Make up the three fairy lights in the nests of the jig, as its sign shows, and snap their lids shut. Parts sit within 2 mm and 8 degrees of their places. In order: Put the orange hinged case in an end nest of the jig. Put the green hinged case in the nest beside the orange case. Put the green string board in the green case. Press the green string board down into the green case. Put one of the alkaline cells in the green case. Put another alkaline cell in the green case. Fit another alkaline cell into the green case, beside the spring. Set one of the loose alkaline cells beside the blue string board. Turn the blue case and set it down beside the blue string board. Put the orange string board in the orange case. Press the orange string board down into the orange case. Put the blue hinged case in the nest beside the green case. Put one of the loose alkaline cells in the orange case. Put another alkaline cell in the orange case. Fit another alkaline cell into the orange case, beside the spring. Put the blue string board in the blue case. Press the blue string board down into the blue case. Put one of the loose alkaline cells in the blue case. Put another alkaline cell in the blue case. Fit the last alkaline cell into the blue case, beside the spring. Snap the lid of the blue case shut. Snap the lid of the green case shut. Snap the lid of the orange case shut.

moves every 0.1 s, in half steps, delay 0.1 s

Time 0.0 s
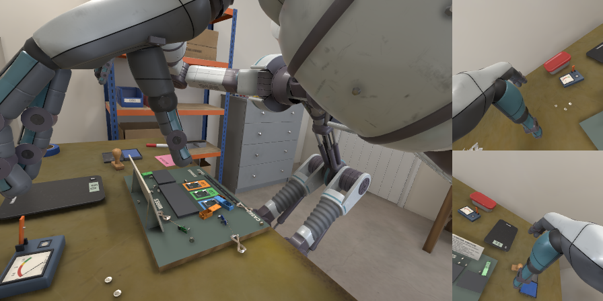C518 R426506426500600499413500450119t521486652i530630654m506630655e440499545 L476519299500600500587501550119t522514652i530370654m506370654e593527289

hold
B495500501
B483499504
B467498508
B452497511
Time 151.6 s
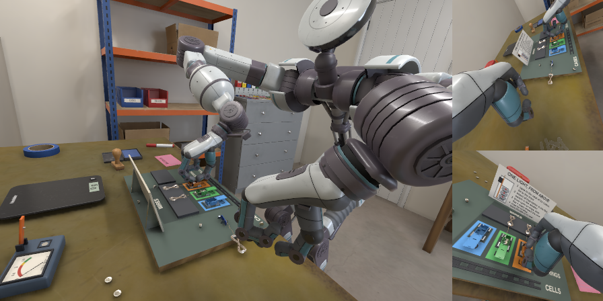C518 R484580410492600495410491458000t524544633i527570636m509554581e459475512 L525560317499600500589500454003t524458633i527424636m509446593e658494307

Rt500498500m500500508
Rt500501500m500500506
hold
Rm500500502
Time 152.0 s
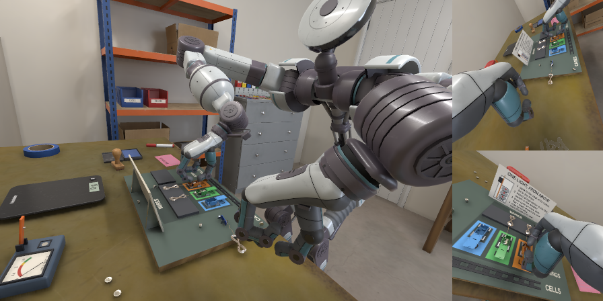C518 R484580410492600495410491458003t524541633i527575636m509554591e459475512 L525560317499600500589500454003t524458633i527424636m509446593e658494307

hold
hold
R498486499
R497474498498504499500
R485472493500520496500e505480489
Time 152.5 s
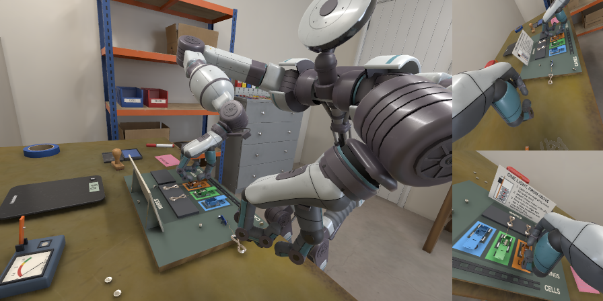C518 R483577410492600495409491459002t524542633i527575636m509554592e459473513 L525560317499600500589500454003t524458633i527424636m509446593e658494307

R473482490504536490500e504484474
R455488482508558486500e504492448 Le498498499
R443494479512574484500e504504432
R434490474517584484500e506502422
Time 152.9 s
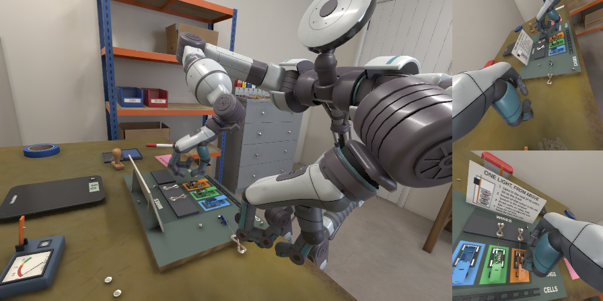C518 R476574407500600501400500494002t524542633i527575636m509554592e460472505 L525560317499600500589500454003t524458633i527424636m509446593e658494307

R435492476520586486500
R435490476523586489500
R436490475525584490500
R444496477525572494500e518516410
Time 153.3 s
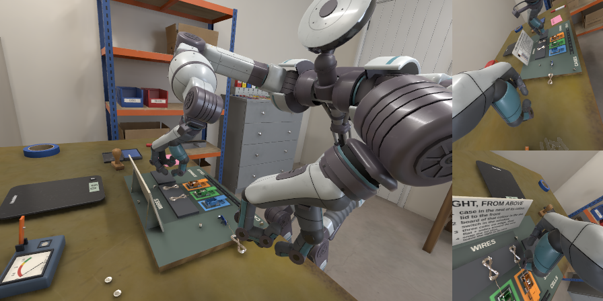C518 R463573403514598511415506552002t524542633i527575636m509554592e462476488 L525560317500600500589500454003t524458633i527424636m509446593e658494307

R455502482521556496500e525496414
R472510488514536499500e522490438
R486520496507518500500
R496518500
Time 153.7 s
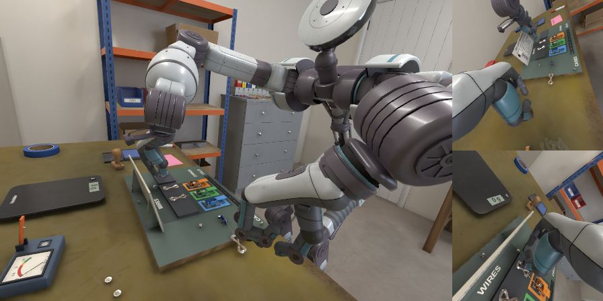C518 R457575400520596517433501574002t524542633i527575636m509554592e465476475 L525561317500600500589500454003t524458633i527424636m509446593e658494307

hold
hold
hold
R498514496
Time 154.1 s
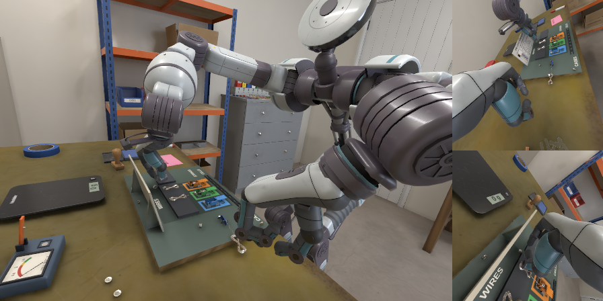C518 R457575400520596517433501574002t524542633i527575636m509554592e465477475 L525560317499600500589500454003t524458633i527424636m509446593e658494307

R494528491502498501500
R493534493
R496524495
R498512499
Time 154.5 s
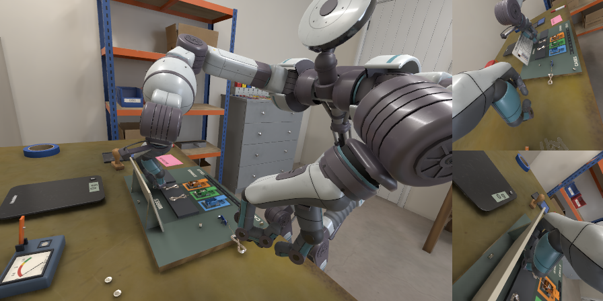C518 R456581399520596518433500574002t524542633i527575636m509554592e465480473 L525560317500600500589500454003t524458633i527424636m509446593e658494307

R502504501
hold
Rt500501500i500498500
Rt500505500i500494500
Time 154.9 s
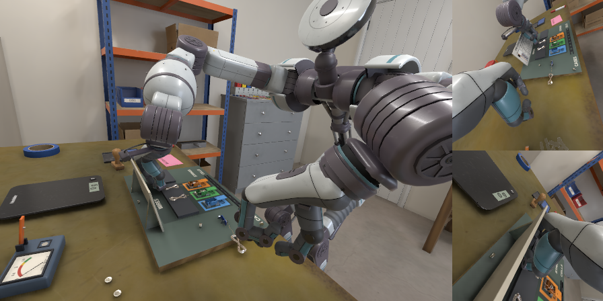C518 R456581399520596518433500574002t524542633i527575636m509554592e465480473 L525560317499600500589500454003t524458633i527424636m509446593e658494307

hold
Rt500504500i501494500
Rt500504500i501494500
hold
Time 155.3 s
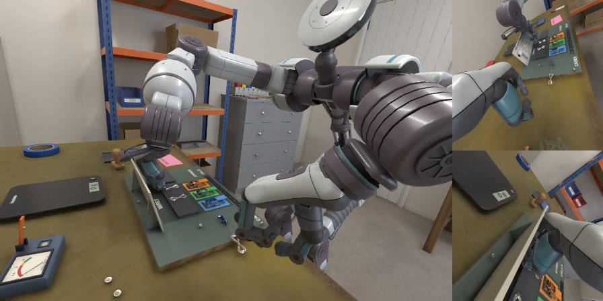C518 R456581399520596518433500574000t524547633i527568636m509554592e465480473 L525560317499600500589500454003t524458633i527424636m509446593e658494307

Rt501500500i500499500
Rt501502498i501497497
Rt501504497i501495496m500500497
Rt501507496i501493495m500499496
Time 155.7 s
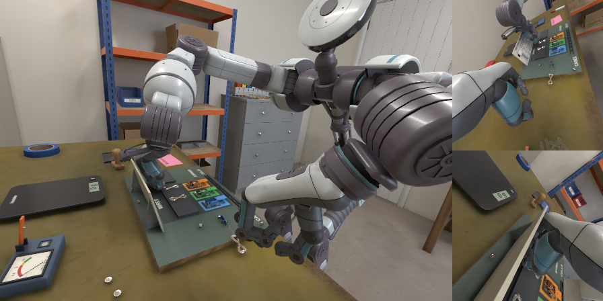C518 R456581399520596518433500574000t524547633i528567636m509554592e465480473 L525560317499600500589500454003t524458633i527424636m509446593e658494307

Ri501493496
R500498500m500500496
R502486501499502502500m500500496
R506474501501508503500m500500496
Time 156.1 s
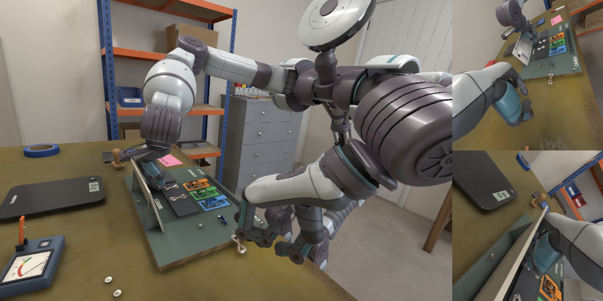C518 R456581399519597517433500574000t524547634i528567636m509554586e465480473 L525560317499600500589500454003t524458633i527424636m509446593e658494307

R517474506503528507500m500500496
R531482510505550510500e508496479
R543490515509570512500m500500496e515482467
R551492517511584516500e514486469
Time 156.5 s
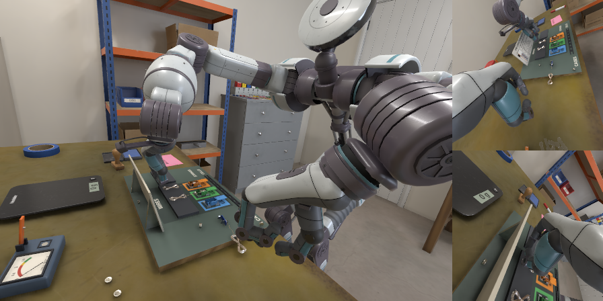C518 R462576401518597514459494591000t524547634i528567636m509554582e467477470 L525560317499600500589500454003t524458633i527424636m509446593e658493307

R554496519511592516500e504504490
R553494521511594516500m500502498e495510509
R552494522510594513500e489510521
R555498522509594512500e484506537
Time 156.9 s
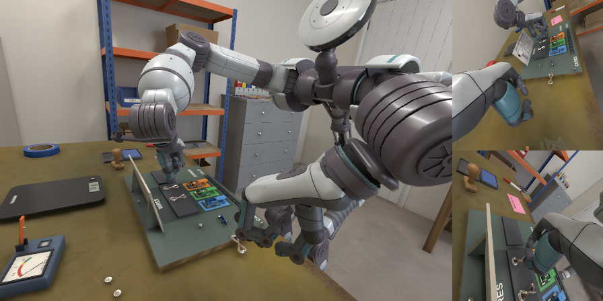C518 R472575405514598511523486596000t524547634i528567636m509555579e467478471 L525560317499600500589500454003t524458633i527424636m509446593e658493307

R553496521507596511500e476512558
R553496521507594511500e473510578
R547496519505584508500e477500580
R539500517503570507500
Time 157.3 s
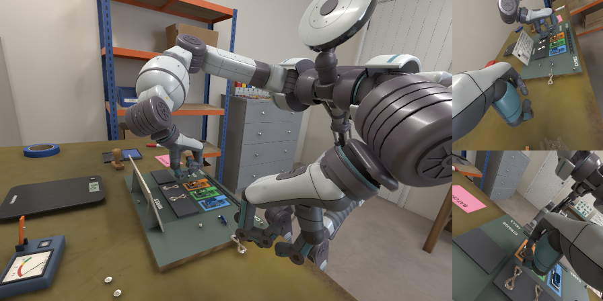C518 R483574409511599508576487563000t524547634i528567636m509555579e462478483 L525560317499600500589501454003t524458633i527424636m509446593e658493307

R526512511501548503500
R514520504500526500500
R503520502
hold
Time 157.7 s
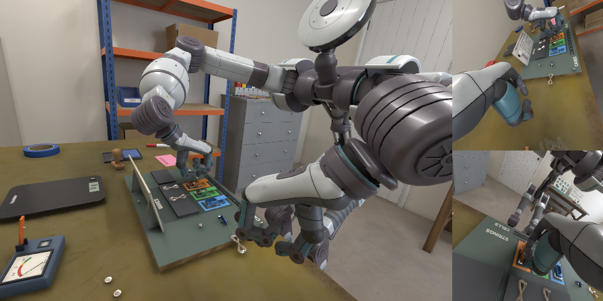C518 R486577410510599507589488544000t524547634i528567636m509555579e461479490 L525560317499600500589500454003t524458633i527424636m509446593e658494307

R500500500
hold
hold
hold
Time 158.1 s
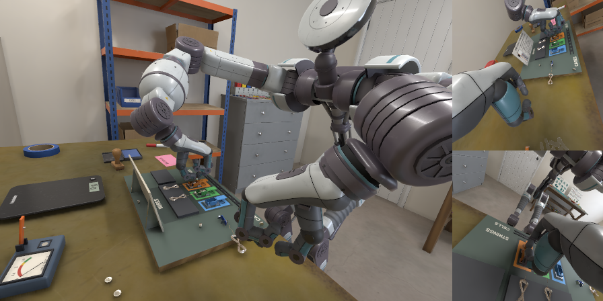C518 R486577410511599507589487544000t524547634i528567636m509555579e461479490 L525560317499600500589500454003t524458633i527424636m509446593e658494307

R501504498502502497500
R502508497503504495500
R500508496
R498504496
R498502499496500507500
